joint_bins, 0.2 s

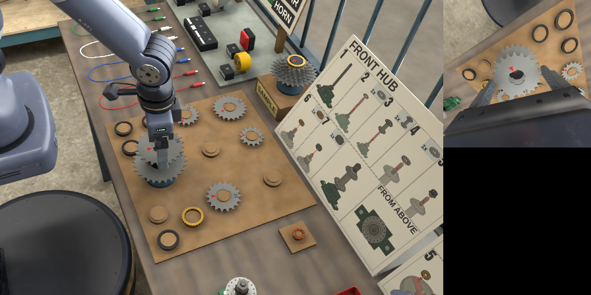R joints 31 28 106 0 46 -21, 373 -189 112, 1 0 -100, 19 98 0, 99. Torso joints 506. Base. Camera 213 -766 828, 30 56 -77, 92 -40 7

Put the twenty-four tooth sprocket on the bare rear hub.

129 129 130 128 125 125 204 128 128 128 128
